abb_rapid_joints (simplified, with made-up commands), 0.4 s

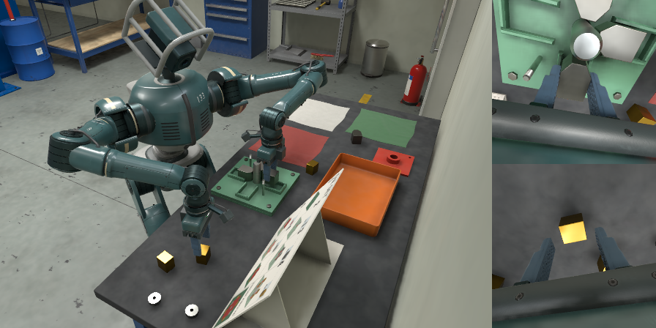R joints 116 34 -118 93 -70 76 12, 495 -174 70, 0 -1 -100, 63 -78 1, 56. L joints 112 47 -106 122 -77 82 97, 370 164 72, 0 0 -100, -41 91 0, 36. Torso joints 311. Base. Camera 1116 -477 819, -66 48 -58, 59 81 -1
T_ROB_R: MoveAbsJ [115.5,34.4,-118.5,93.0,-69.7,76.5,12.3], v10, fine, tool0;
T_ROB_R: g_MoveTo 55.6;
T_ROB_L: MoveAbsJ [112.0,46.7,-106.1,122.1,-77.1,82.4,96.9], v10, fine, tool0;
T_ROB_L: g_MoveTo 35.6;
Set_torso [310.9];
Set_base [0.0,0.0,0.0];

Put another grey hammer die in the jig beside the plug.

T_ROB_R: MoveAbsJ [115.5,34.4,-118.5,93.1,-69.7,76.4,12.3], v10, fine, tool0;
T_ROB_L: MoveAbsJ [111.8,46.0,-106.2,123.5,-77.5,82.2,99.4], v30, fine, tool0;
T_ROB_L: g_MoveTo 0.0;
